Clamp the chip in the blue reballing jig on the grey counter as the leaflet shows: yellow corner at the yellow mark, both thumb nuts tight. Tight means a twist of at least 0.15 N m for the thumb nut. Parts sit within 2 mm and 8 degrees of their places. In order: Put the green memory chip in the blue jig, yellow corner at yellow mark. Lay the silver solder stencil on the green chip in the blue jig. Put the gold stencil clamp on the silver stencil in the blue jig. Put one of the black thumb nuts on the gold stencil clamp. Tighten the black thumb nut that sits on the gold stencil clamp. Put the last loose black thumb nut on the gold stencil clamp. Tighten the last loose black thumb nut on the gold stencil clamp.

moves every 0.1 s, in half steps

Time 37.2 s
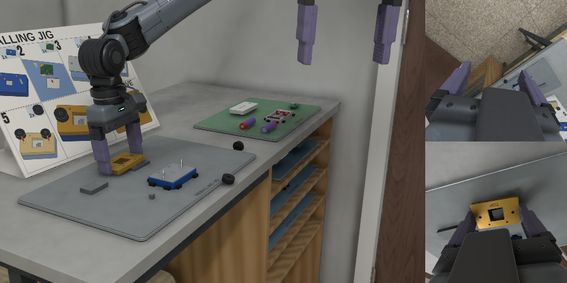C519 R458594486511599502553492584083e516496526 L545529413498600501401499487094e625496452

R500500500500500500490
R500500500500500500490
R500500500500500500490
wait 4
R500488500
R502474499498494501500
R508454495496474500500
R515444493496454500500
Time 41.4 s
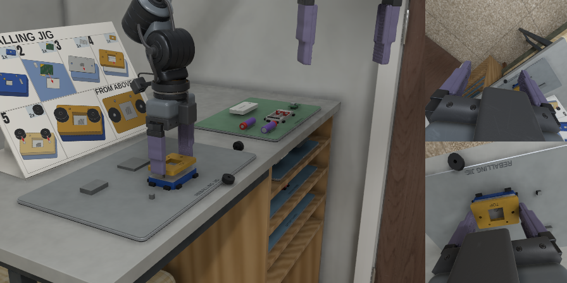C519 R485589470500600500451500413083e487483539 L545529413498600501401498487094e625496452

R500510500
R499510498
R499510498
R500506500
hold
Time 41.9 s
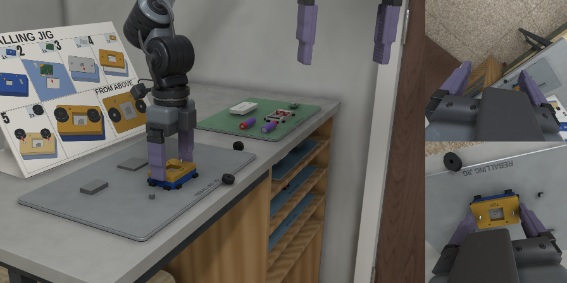C519 R484591470500600499451499413083e488483538 L545529413498600501401499487094e625496452

hold
R500500500
hold
R500500500500500500514
R500500500500500500508
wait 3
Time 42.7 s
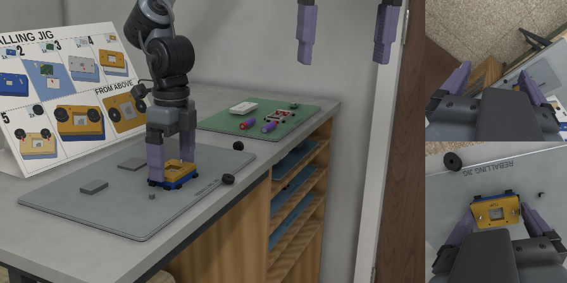C519 R484591470500600499451499413091e488483538 L545529413498600501401498487094e625496452

hold
hold
hold
R500488500
R500474500
R507462500502500503500
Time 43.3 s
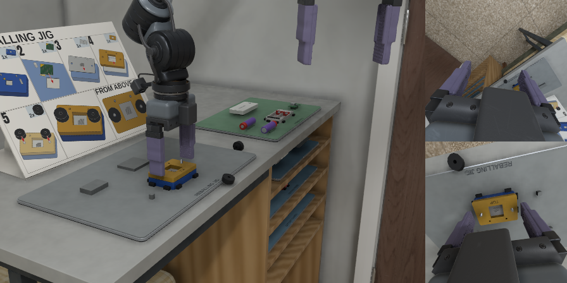C519 R485587470499600500451499413091e487483539 L545529413498600501401498487094e625496452

R519456500504500507500
R547472499508500512500
R572494497513500520460
R592512496516500525460
R592518496514500526460
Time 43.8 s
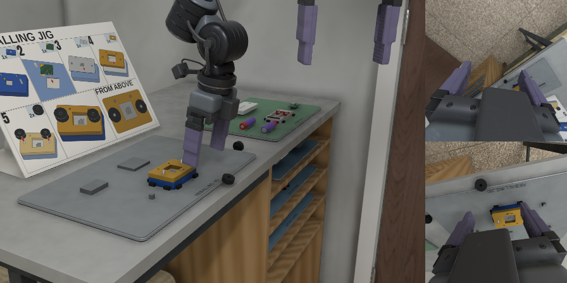C519 R502584470483598510451500413083e493486538 L546529413498600501401499487094e625496452

R572520497511500521500
R547516499509500514460
R523510499504500507472
hold
hold
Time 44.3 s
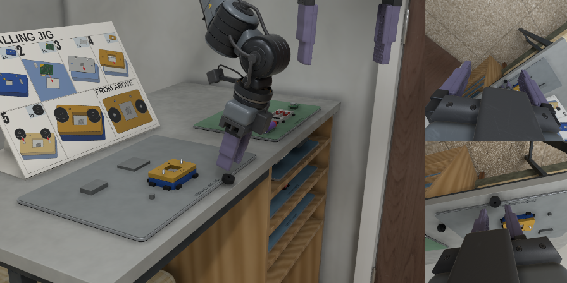C519 R511587469474595515451500413033e497490531 L545529413498600501401499487094e625496452

hold
hold
R500518500500500496500
R498534501498500494500
R500536500
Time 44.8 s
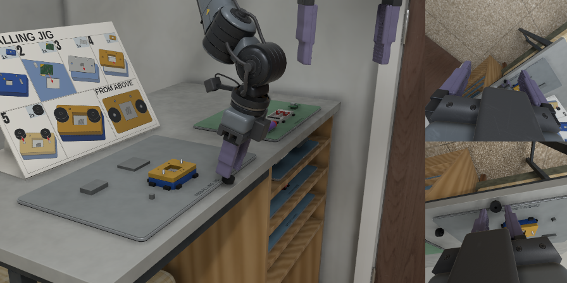C519 R511592470476596514451501413033e497490530 L545529413498600501401498487094e625496452

R500530500499500498500
R502522499
R500512500
hold
hold
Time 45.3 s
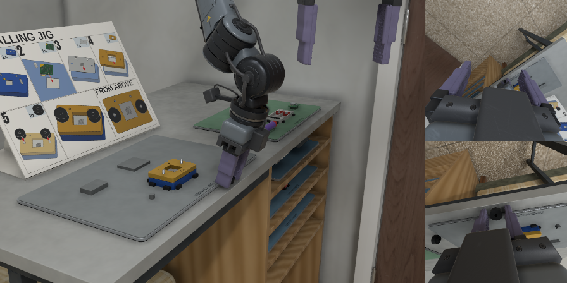C519 R511596469477596514451501413033e497490527 L545529413498600501401499487094e625496452

R500500500499500498493
hold
R500500500500500500493
hold
R500500500500500500493
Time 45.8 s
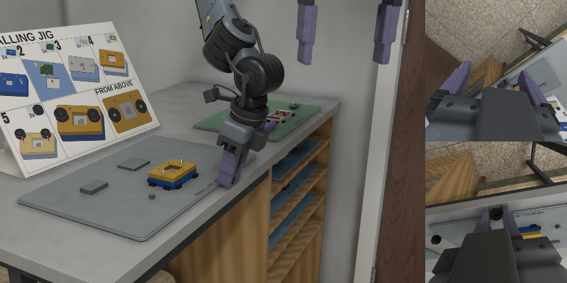C519 R511596469477596514451501413022e497490527 L545529413498600501401499487094e625496452

hold
R500500500500500500493
hold
R500500500500500500493
R500500500
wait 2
R500488500500496500500
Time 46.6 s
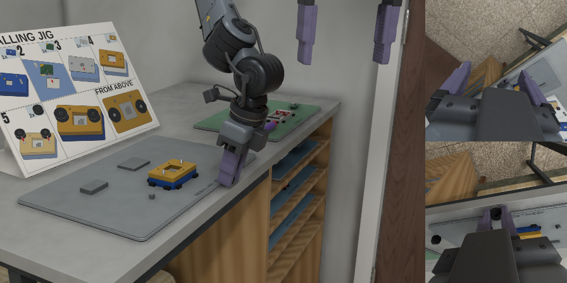C519 R511596469477596514451501413021e497490527 L545529413498600501401498487094e625496452

R497472499502488499500
R487450499507466493500
R478436495511440488500
R470446493514420484500
R465464494517408482500
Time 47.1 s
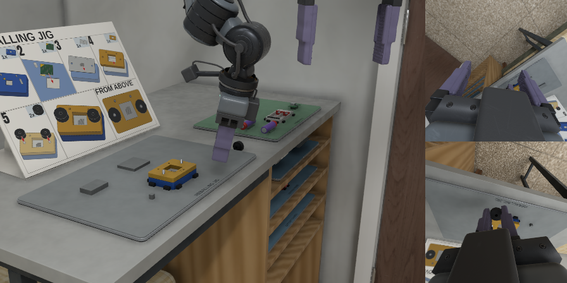C519 R506582468480598511501511401021e491487530 L545529413498600501401498487094e625496452

R465482494515404483500
R467494493514402481500
R468500494513402483500
R467500493511402484500e453464482
R465500494509402485500
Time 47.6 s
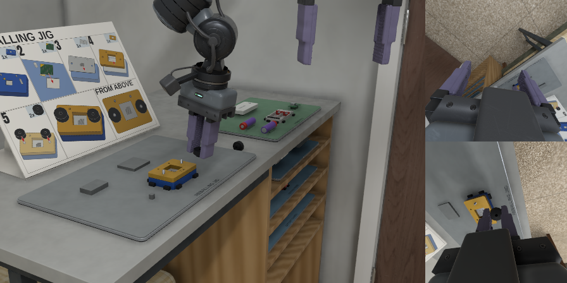C519 R497581467488599508583515445021e476477523 L545529413498600501401498487094e625496452

R467502493508402486500
R467506493506400487500
R468508494503400486500
R468508494501400487500
R465508494501400490500
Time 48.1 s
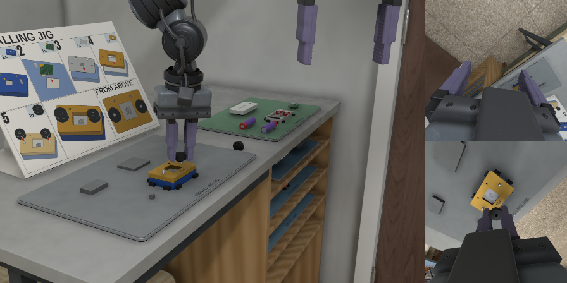C519 R487583465495600503593504537021e467468518 L545529413498600501401498487094e625496452

R467508493501402490500
R470508493499408491500
R475506494498430494500
R485504498498452497500
R494502499499476498500
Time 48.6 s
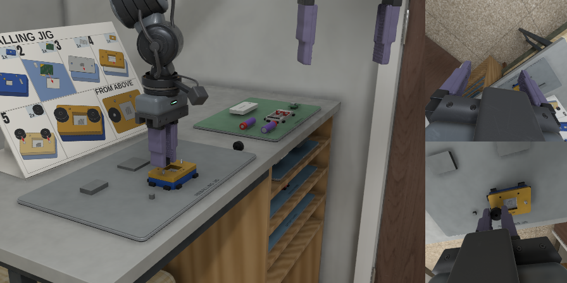C519 R481585463500600500550500586021e462462514 L545529413498600501401498487094e625496452

R498500501500492500500
hold
hold
hold
R499504498
R500510500
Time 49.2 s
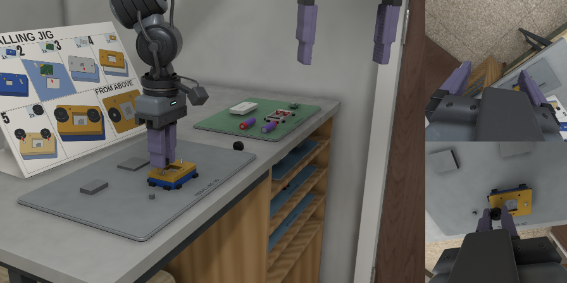C519 R481585463499600500549500587021e462462514 L545529413498600501401498487094e625496452

R502512499
R500510500
R500510500
R499510503
hold
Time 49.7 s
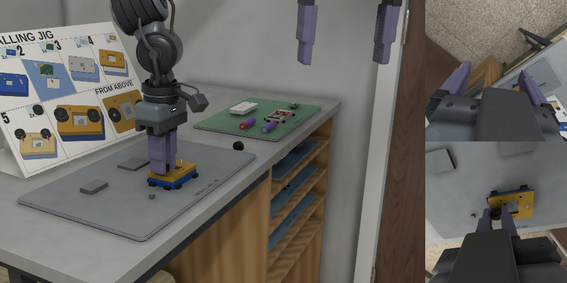C519 R481588463500600500549500587021e464464513 L545529413498600501401499487094e625496452

R500502500500500500500
hold
hold
R500502500500518500500
R500502500500540500500
R500502500499568498500
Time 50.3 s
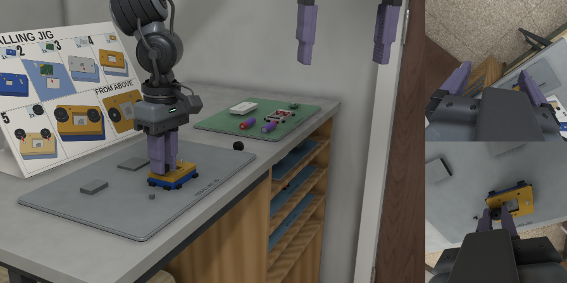C519 R481588463500600500566500575021e464465514 L545529413498600501401498487094e625496452

R500502500499592498500
R500502500500602500500
R499502498500604500500
R499502498500606500500
R500502500500606500500
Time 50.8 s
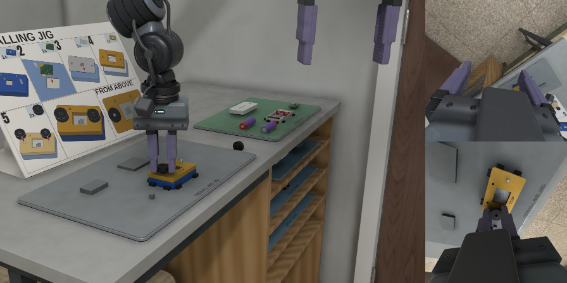C519 R481588463500600500599500488021e468469520 L545529413498600501401499487094e625496452

R500502500500604500500
R500502500500604500500e525524524
R498502501500606500500
R498502501500606500500
R498502501500604500500
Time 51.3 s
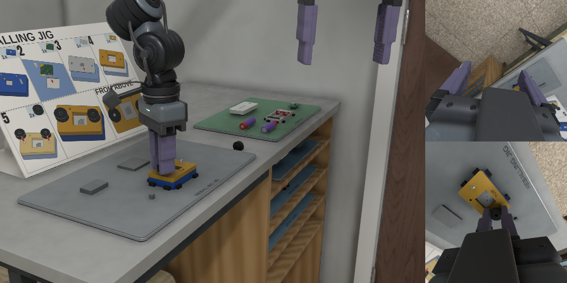C519 R481588463500600500544500410021e474475526 L545529413498600501401498487094e625496452

R498502501500604500500
R498502501501604502500
R500502500501606502500
R500502500500606500500
R500502500500604500500
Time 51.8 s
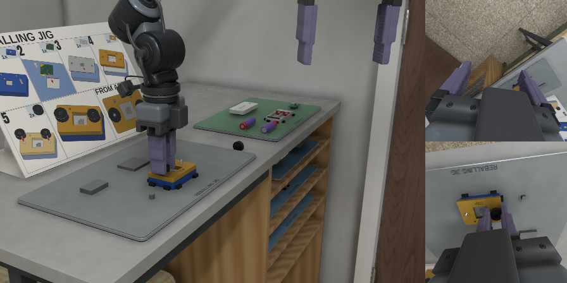C519 R481588463500600500449500414021e482481531 L545529413498600501401499487094e625496452

R500502500500604500500e548530517
R500502500500606500500
R500502500500606500500
R500502500500604500500
R500502500500604500500
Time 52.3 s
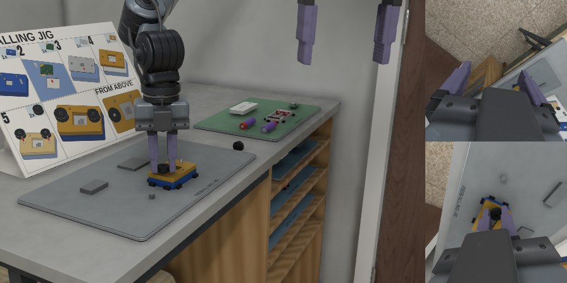C519 R481588463500600500400500496021e496489535 L545529413498600501401498487094e625496452

R500502500500606500500
R500502500500606500500
R500502500500604500500
R500502500500604500500
R500502500500606500500
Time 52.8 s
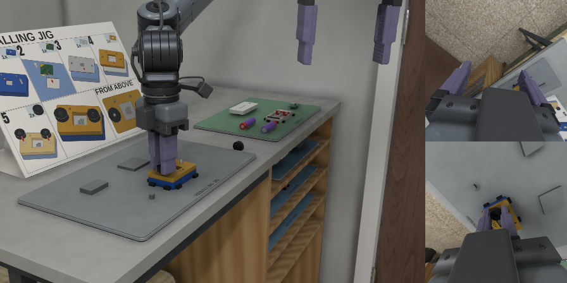C519 R481588463500600500443500582021e514495535 L545529413498600501401499487094e625496452

R500502500500606500500
R500502500500604500500
R500502500500604500500
R500502500500604500500
R499502498500606500500
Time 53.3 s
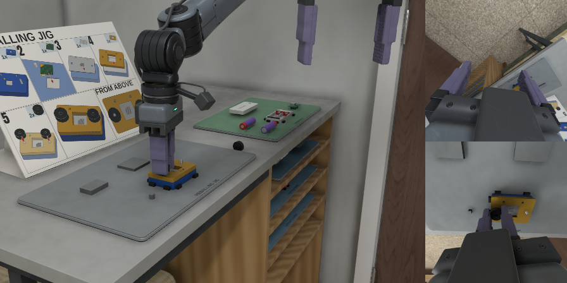C519 R481588463500600500537500593021e530497530 L545529413498600501401499487094e625496452

R499502498500604500500
R500502500500592500500
R500502500500574500514
R500502500500544500510
hold
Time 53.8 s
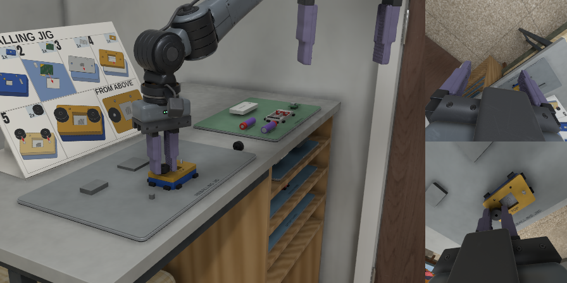C519 R481588463500600500586500551021e538497523 L545529413498600501401499487094e625496452

hold
hold
R499500498
hold
hold
hold
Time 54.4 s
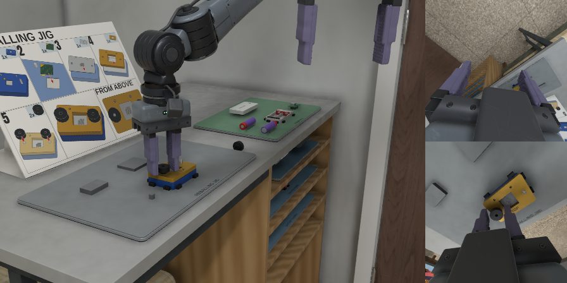C519 R481588463500600500586500551031e538497523 L545529413498600501401498487094e625496452

R500500500500484500500
R500500500500460500500e484500520
R500500500500432500500
R500500500500410500500
R500500500499398498500
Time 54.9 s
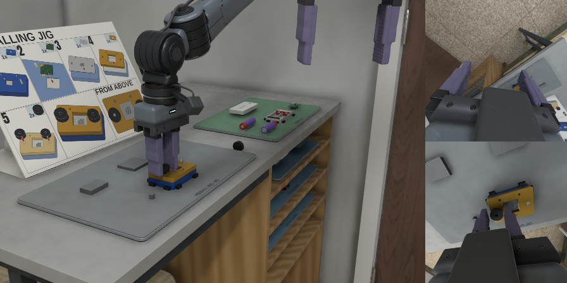C519 R481588463500600501552500586031e533497528 L545529413498600501401498487094e625496452

R500500500499396498500
R500500500499398498500e450494522
R500500500500398500500
R498500501500398500500
R500500500499398498500
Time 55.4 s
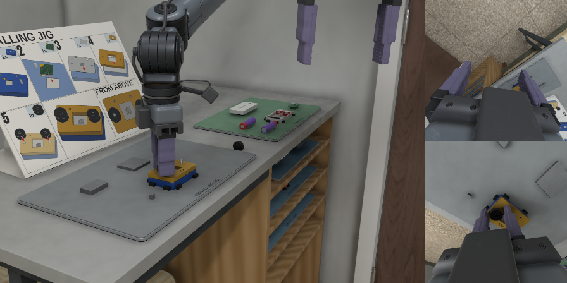C519 R481588463499600500456499590031e519495534 L545529413498600501401498487094e625496452

R500500500499398498500
R498500501502398499500
R497500499502398499500
R499500498499398498500
R500500500499398498500
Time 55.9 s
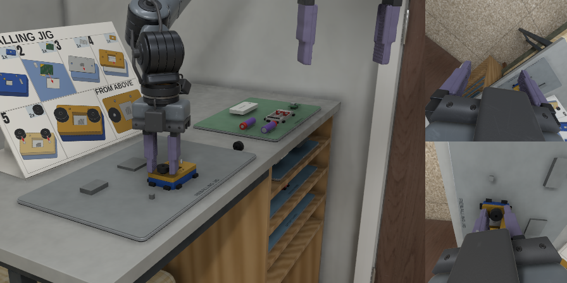C519 R481588463500600500401500512031e501491535 L545529413498600501401498487094e625496452

R500500500500398500500
R500498500500398500500
R500498500502398499500
R500500500502398499500
R499500498500398500500
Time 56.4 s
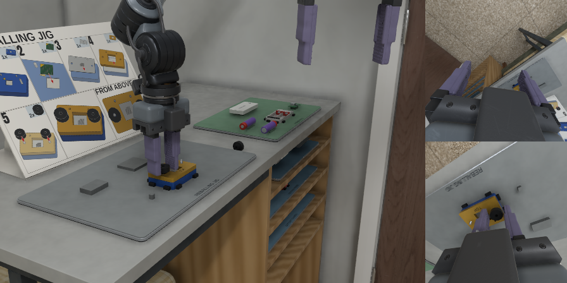C519 R481588463500600500436500423031e486483532 L545529413498600501401498487094e625496452

R500500500500398500500
R500500500499398498500
R502500499499398498500
R500500500500396500500
R500500500500396500500
